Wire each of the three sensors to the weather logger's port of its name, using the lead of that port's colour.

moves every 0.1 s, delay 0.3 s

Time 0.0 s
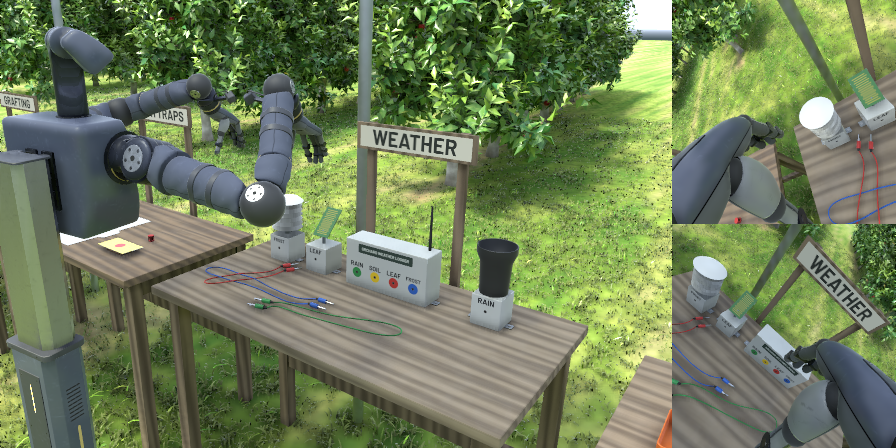C519 R474586621500600500551500586096t515488623i521606624m504606625r487607622l472604602e459589539 L414593708500600500449500414096t515512623i521394624m504394625r487393622l472396602e328568714

hold
Lm500502500
Li498500500m500519499r500511501l500502501
Li496500500m500544485r500542494l502524507
Li495500500m502554462r502563467l506554496
Lm502539457r503549448l507560468
Li498500500m502516471l505536455
Ll501509466
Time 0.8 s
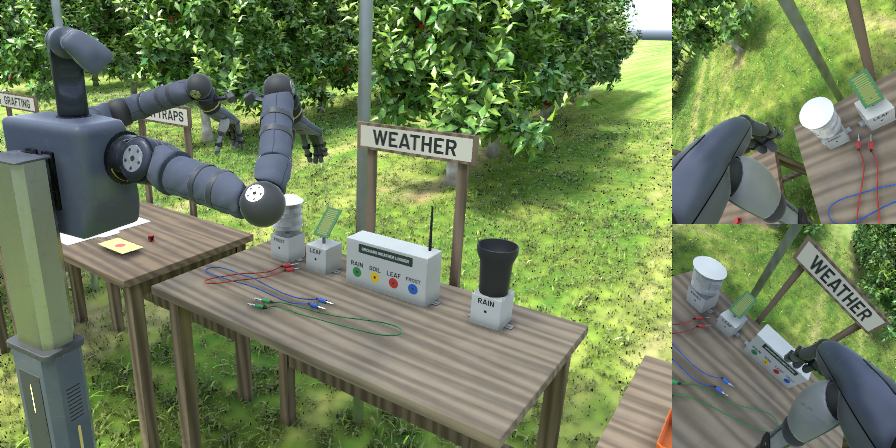C519 R474586621500600500551500586096t515488623i521606624m504606625r487607622l472604602e459589539 L414593708500600500449500414085t515512623i518395624m504430616r487425619l473413608e328568714

Lm500501494l500499485
Lm500500495r500499495
Ll500500497 B500500499
Lr500500498 B500500495
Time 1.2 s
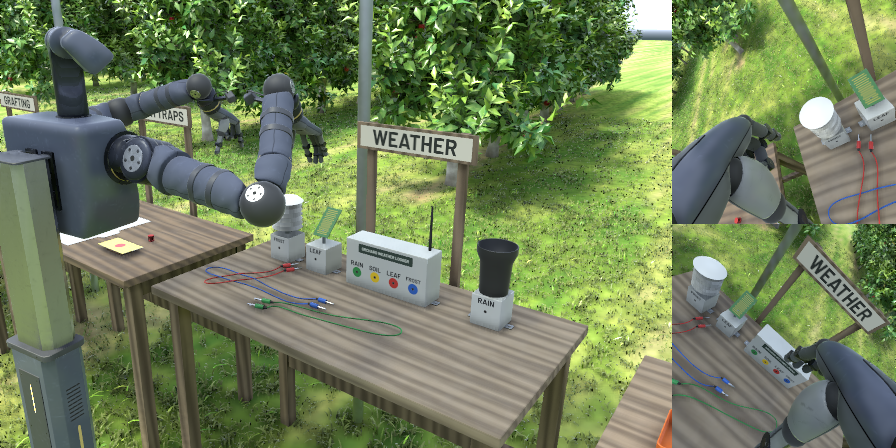C519 R474586621500600500551500586096t515488623i521606624m504606625r487607622l472604602e459589539 L414593708500600500449500414071t515512623i515395624m506457579r490461571l479462563e328568714

Lr500500499 B500500489
B500500482
B500500477
R500500498 B500500472
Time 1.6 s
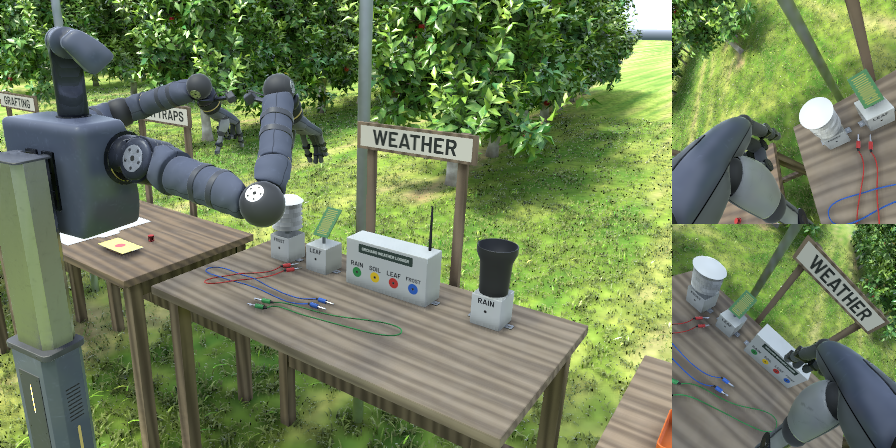C519 R474586620500600500552500586096t515488623i521606624m504606625r487607622l472604602e458589537 L414593707500600500448500414072t515512623i515394624m506457574r490460567l478461560e329568714

B500500467
L500500499 B500500462
B500500457
B500500453
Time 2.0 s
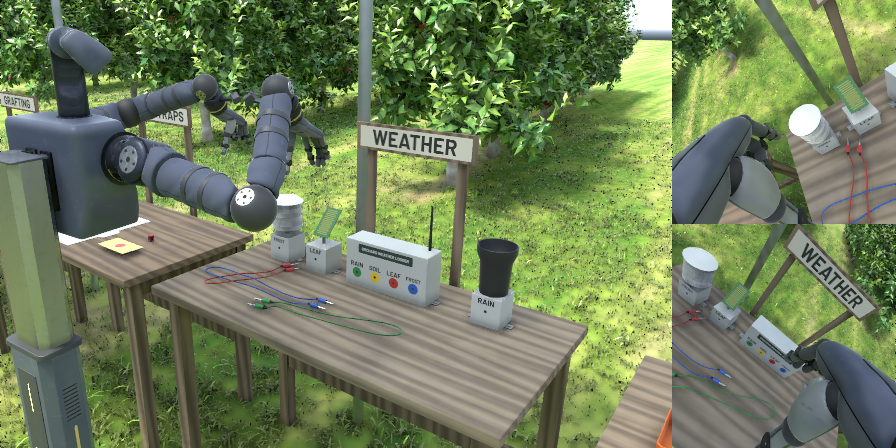C519 R475586609500600500558500582096t515488623i521606624m504606625r487607622l472604602e453589527 L423593701500600500442500418072t515512623i515394624m506457574r490460566l478461559e339568713

R500500499 B500500448
L500499499 B500500443
B500500439
L500500499 B500500436
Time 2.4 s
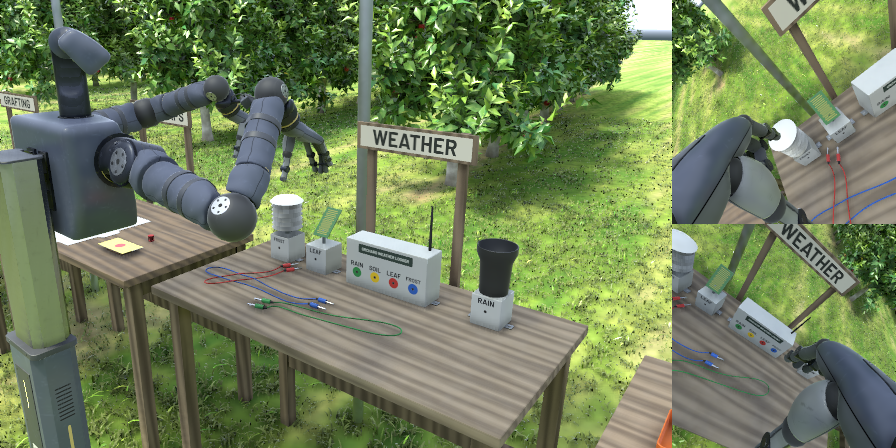C519 R476586590500600500568500573096t515488623i521606624m504606625r487607622l472604602e442589511 L436593687500600500432500427072t515512623i515394624m506457574r490460566l478461559e356568711

B500500432
B500500429
R499500499 B500500426
B500500423
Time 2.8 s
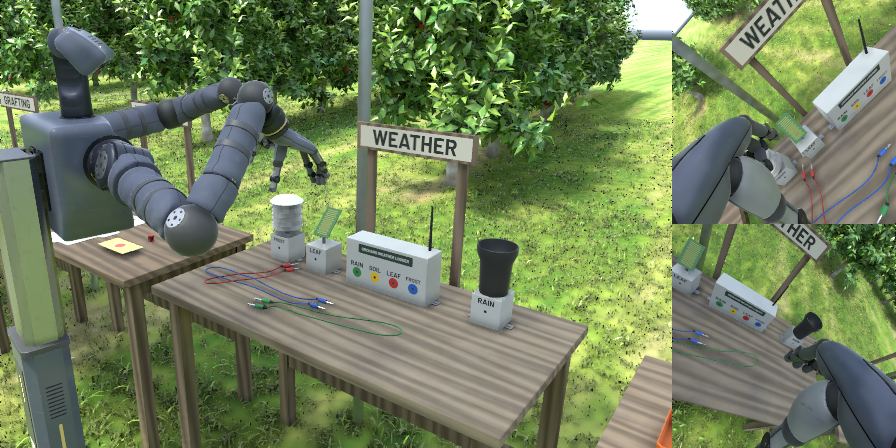C519 R472586563500600500581500559096t515488623i521606624m504606625r487607622l472604602e423590491 L451593666500600500419500441072t515512623i515394624m506457574r490460566l478461559e377568704

B500500420
L500499499 B500500418
B500500417
B500500416
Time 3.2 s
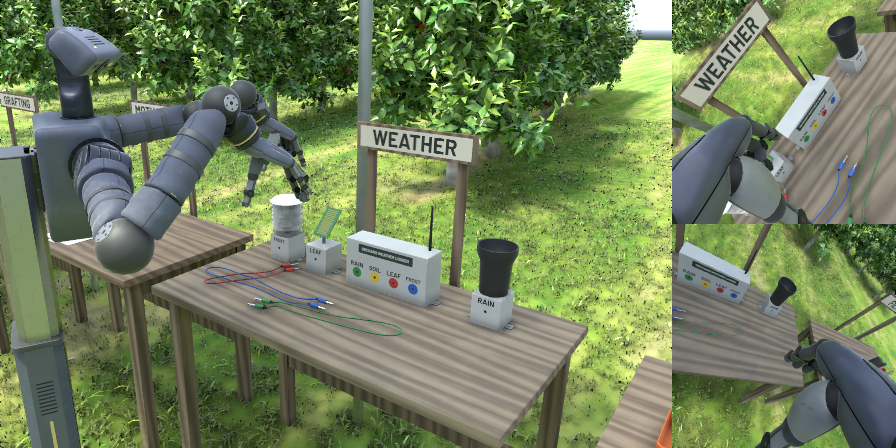C519 R461586532500600500592500540096t515488623i521606624m504606625r487607622l472604602e397590473 L464593637500600500408500460072t515512623i515394624m506457574r490460566l478461559e401568691

B500500414
B500500413
R499499500 B500500413
B500500413
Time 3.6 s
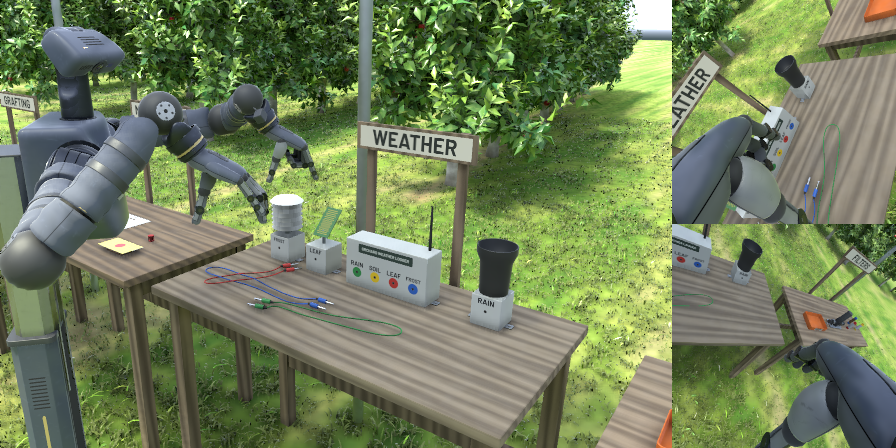C519 R441586502500600500599500515096t515488623i521606624m504606625r487607622l472604602e364590461 L470593603500600500401500485072t515512623i515394624m506457574r490460566l478461559e423568670

B500500414
B500500414
B500500416
B500500417
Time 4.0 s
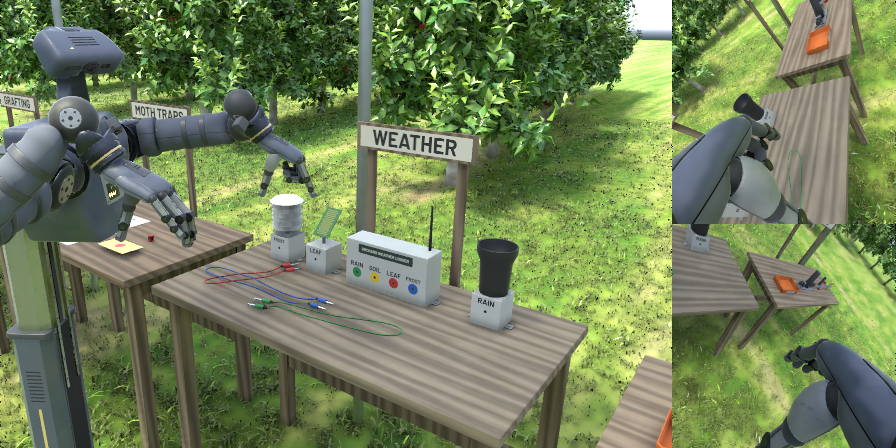C519 R413586477500600500599500489096t515488623i521606624m504606625r487607622l472604602e328590457 L467593567500600500401500511072t515512623i515394624m506457574r490460566l478461559e439567644

B500500419
B500500421
B500500423
B500500426
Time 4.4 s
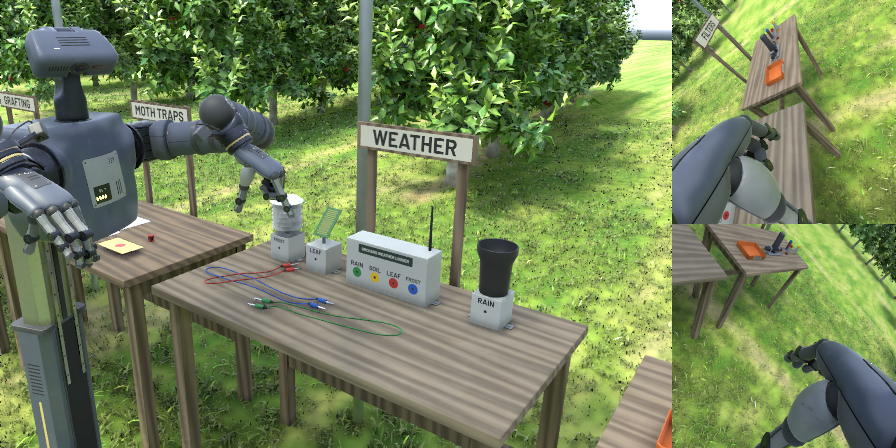C519 R380586460500600500594500465096t515488623i521606624m504606625r487607622l472604602e293590463 L456593534500600500407500535072t515512623i515394624m506457574r490460566l478461559e448567616

B500500430
R501500501 L500500502 B500500434
B500500437
L501500501 B500500440
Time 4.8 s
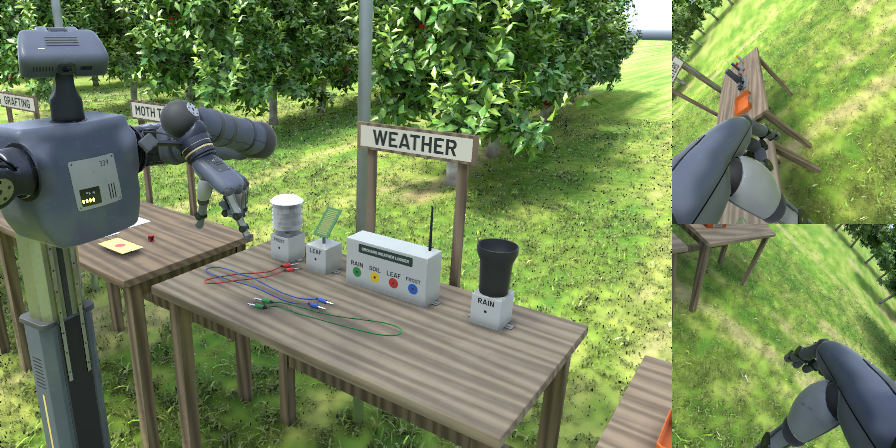C519 R348586453500600500583500444096t515488623i521606624m504606625r487607622l472604602e265590475 L438593507500600500417500556072t515512623i515394624m506457574r490460566l478461559e449567589

B500500445
B500500449
B500500454
L501500501 B500500459
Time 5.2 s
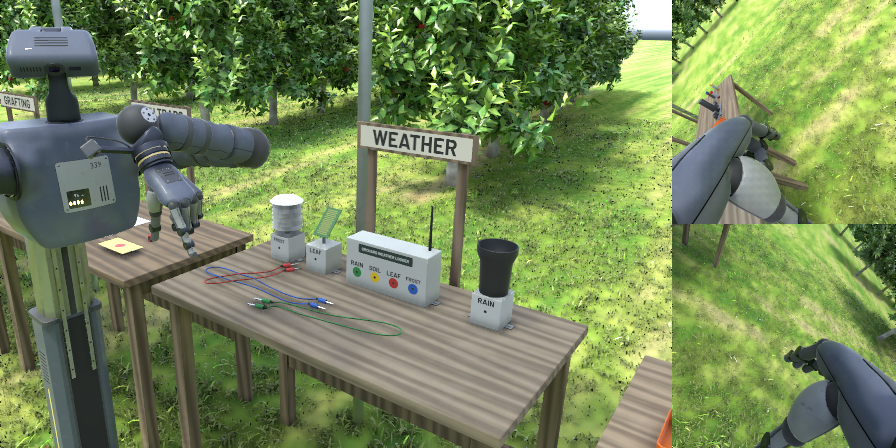C519 R321586452500600500571500430096t515488623i521606624m504606625r487607622l472604602e244590489 L420593489500600500429500570072t515512623i515394624m506457574r490460566l478461559e446568568

B500500464
B500500469
R501499500 B500500474
L501500501 B500500480
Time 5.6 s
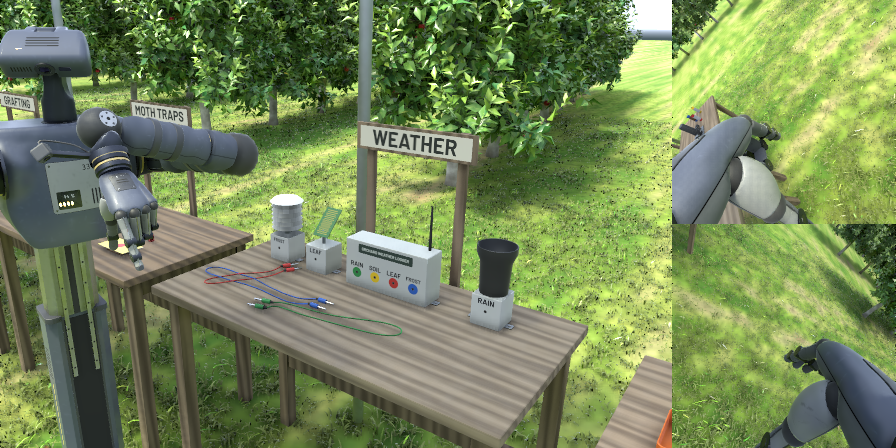C519 R302586455500600500561500421096t515488623i521606624m504606625r487607622l472604602e231590501 L405593478500600500439500579072t515512623i515394624m506457574r490460566l478461559e442568554

R502500500 B500500485
L502500501 B500500490
hold
B505500504
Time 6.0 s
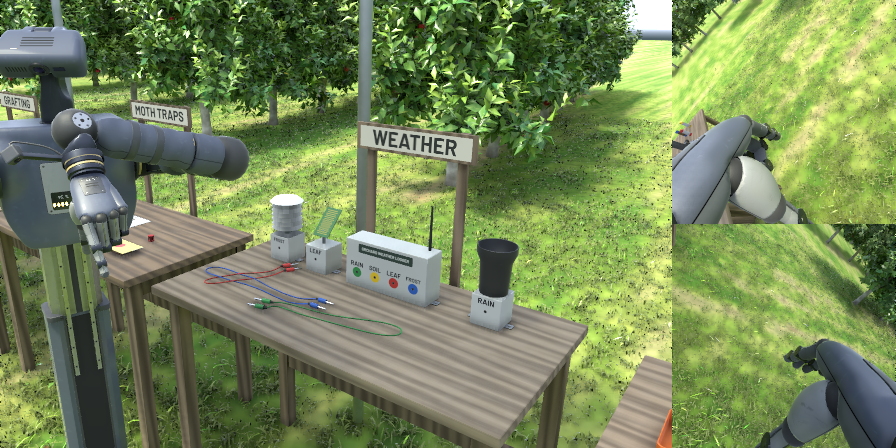C519 R292586458500600500555500416096t515488623i521606624m504606625r487607622l472604602e225589507 L396593473500600500445500584072t515512623i515394624m506457574r490460566l478461559e439568547

B515500515
B527501527
R506501495 B538501537
L507503495 B547502545
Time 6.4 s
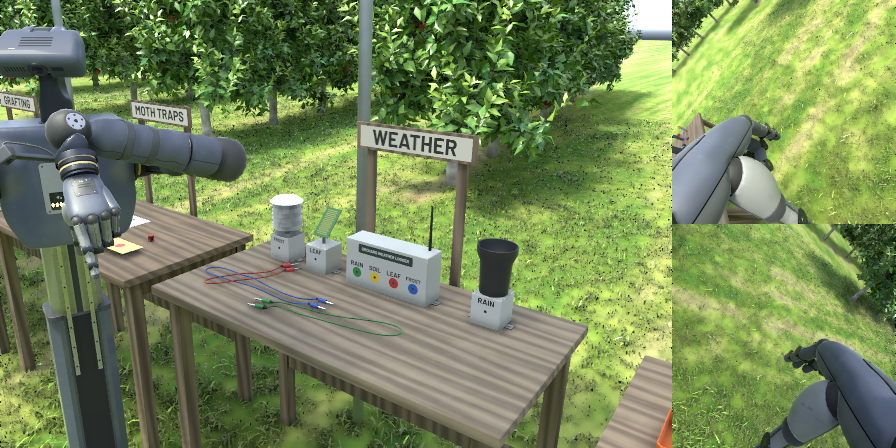C519 R292586457500600500555500416096t515488623i521606624m504606625r487607622l472604602e227589504 L396593473500600500445500584072t515512623i515394624m506457574r490460566l478461559e441568546

R506501496 B555503552
B561503558
B564503559
L502500501 B566504562
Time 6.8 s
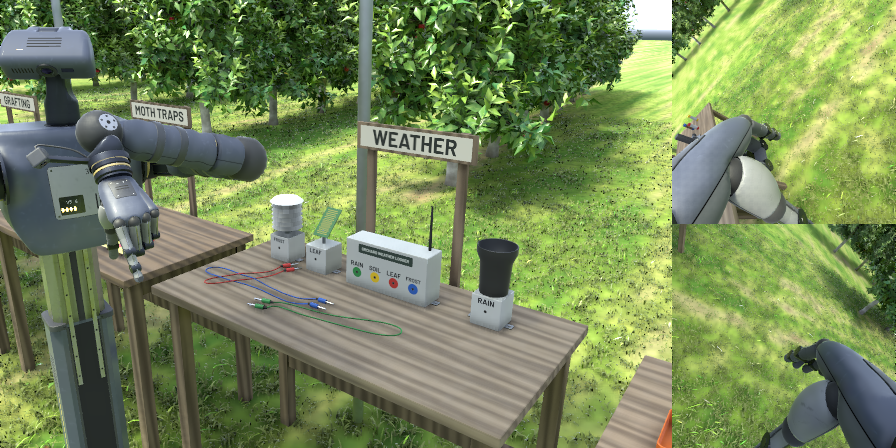C519 R319586439500600500564500423096t515488623i521606624m504606625r487607622l472604602e252589475 L421593466500600500436500577072t515512623i515394624m506457574r490460566l478461559e458568545

B565504563
B563504559
B558503553
B551503547
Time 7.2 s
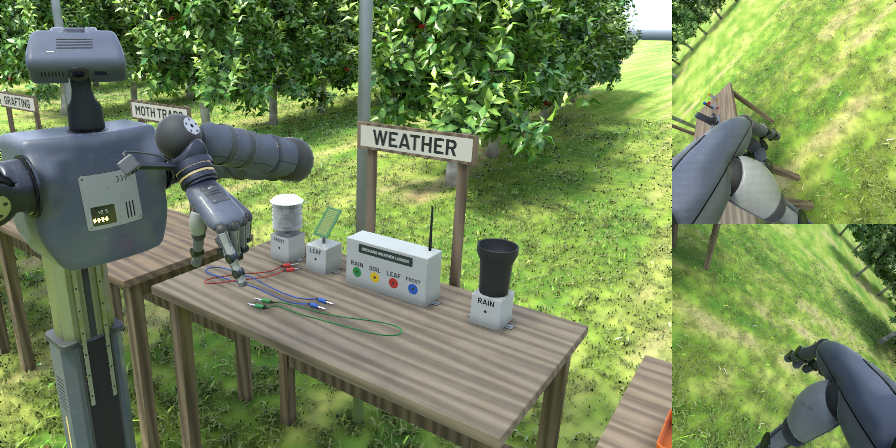C519 R366586417500600500577500437096t515488623i521606624m504606625r487607622l472604602e293589440 L461593463500600500423500563072t515512623i515394624m506457574r490460566l478461559e483568548

B542502539
B532501530
L495498502 B521501519
R494499501 L494498501 B510501510
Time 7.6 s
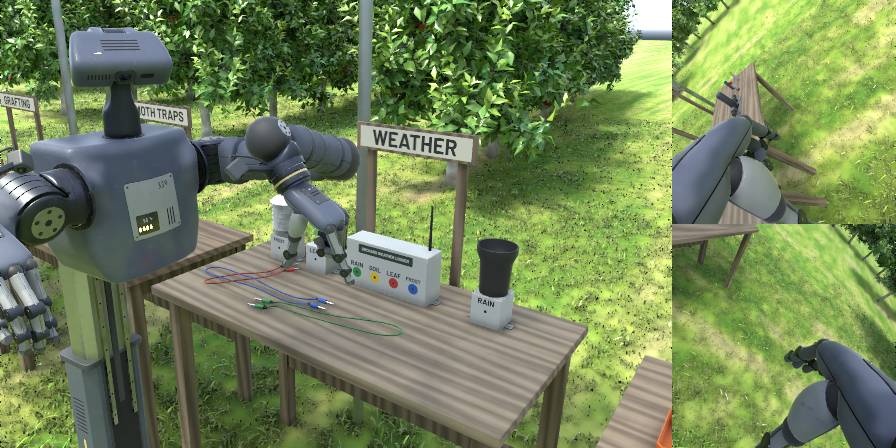C519 R410586405500600500586501450096t515488623i521606624m504606625r487607622l472604602e330589418 L496594466500600500414500550072t515512623i515394624m506457574r490460566l478461559e502568553

L494498500
hold
hold
hold
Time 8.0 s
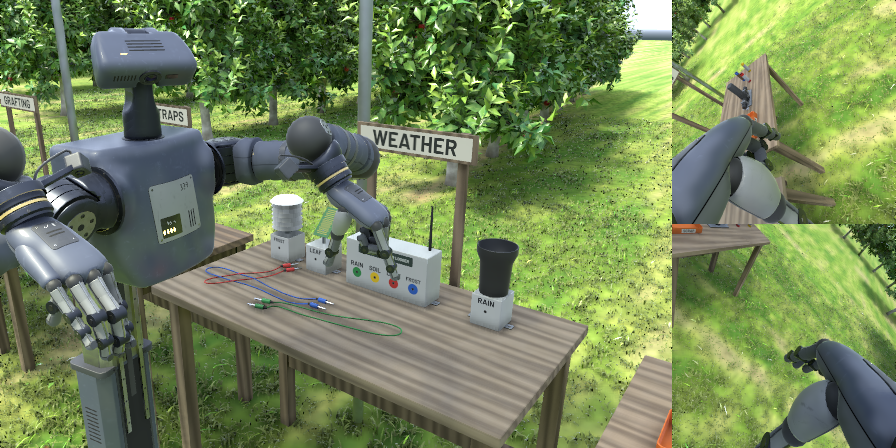C519 R423586403499600500589501454096t515488623i521606624m504606625r487607622l472604602e340589414 L506594468500600500411500546072t515512623i515394624m506457574r490460566l478461559e507568554

hold
hold
hold
hold
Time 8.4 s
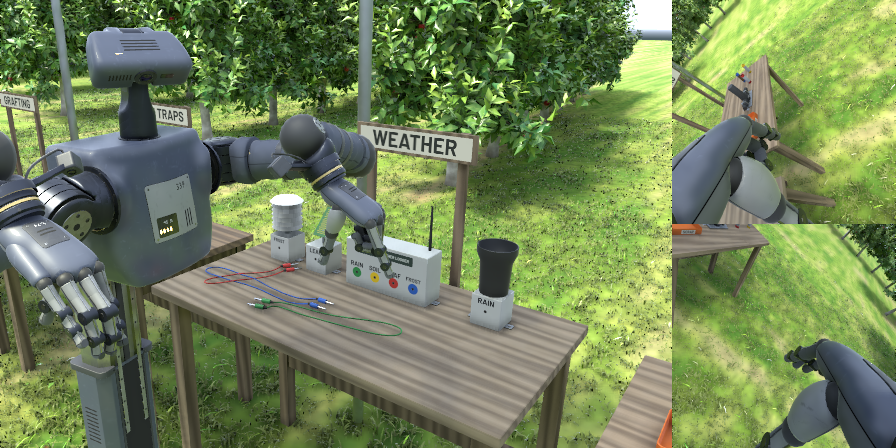C519 R422586403500600500589500454096t515488623i521606624m504606625r487607622l472604602e339589414 L505593468500600500411500546072t515512623i515394624m506457574r490460566l478461559e507568554

hold
B500500500
R501504500e500504500 L501504500e500504500
R501511500e500511500 L501511500e500511500
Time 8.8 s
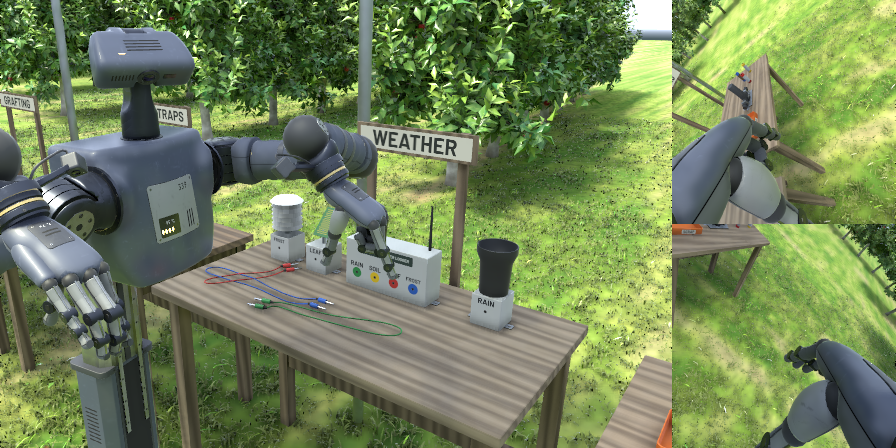C519 R422586403500600500589500454096t515488623i521606624m504606625r487607622l472604602e340589414 L505593468500600500411500546072t515512623i515394624m506457574r490460566l478461559e507568554

R500519500e500518500 L500519500e500518500
R500524500e500524501 L500524500e500523500
R500524500e499524501 L500524500e501522501
R500521500e499520501 L500521500e500520501
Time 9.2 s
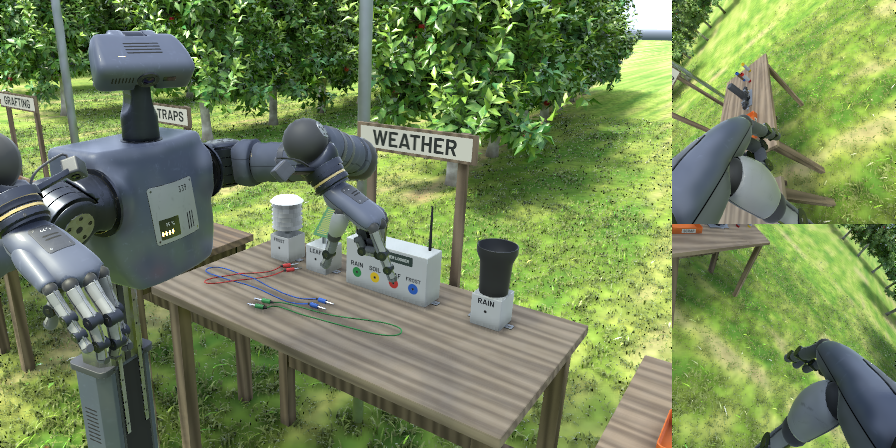C519 R422589403500600500589500454096t515488623i521606624m504606625r487607622l472604602e340594414 L505596468500600500411500546072t515512623i515394624m506457574r490460566l478461559e507572554

R500520501e500520500 L500520501e500520500
R500518501e501519499 L500518501e500519500
R500512500e501515498 L500513500e499516499
R500505500 L500505500
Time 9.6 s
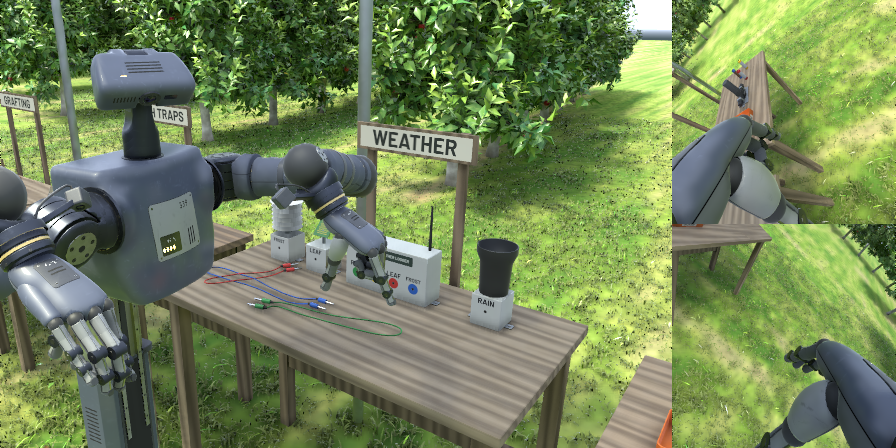C519 R422600403500600500589500454096t515488623i521606624m504606625r487607622l472604602e339603414 L505607468500600500411500546072t515512623i515394624m506457574r490460566l478461559e507581554

hold
hold
hold
hold
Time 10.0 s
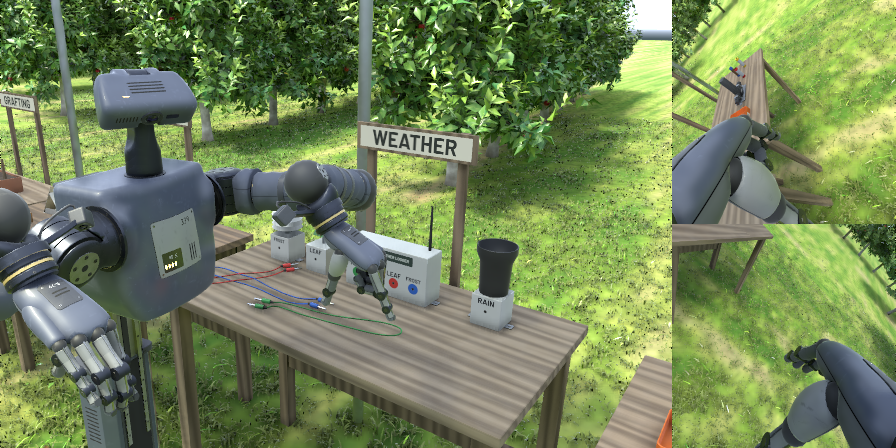C519 R422604403500600500589500454096t515488623i521606624m504606625r487607622l472604602e340607413 L505611468500600500411500546072t515512623i515394624m506457574r490460566l478461559e507585554

hold
L499501500500500501500
L496503499499500503500
L493505498497500506500
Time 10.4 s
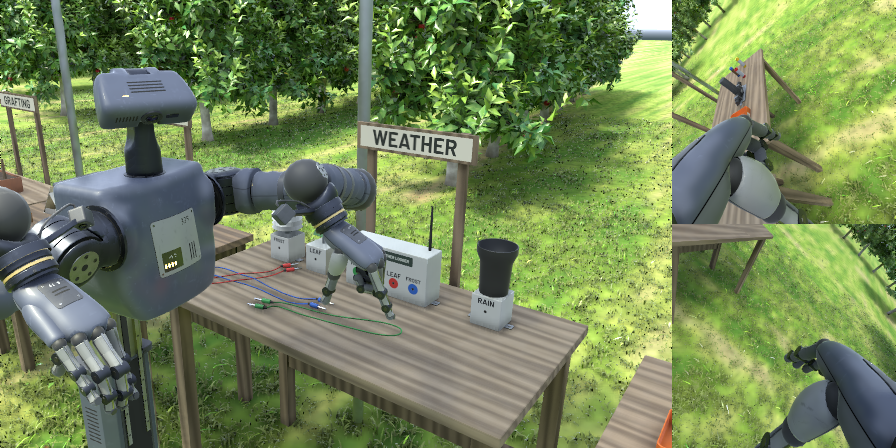C519 R422604403500600500589500454096t515488623i521606624m504606625r487607622l472604602e340607414 L505611468500600500411500546072t515512623i515394624m506457574r490460566l478461559e507585554

L489507497496500509500
L486509497495500512500e502510502
L482511496495500514500e502510503
L478510495493500517500e502513503
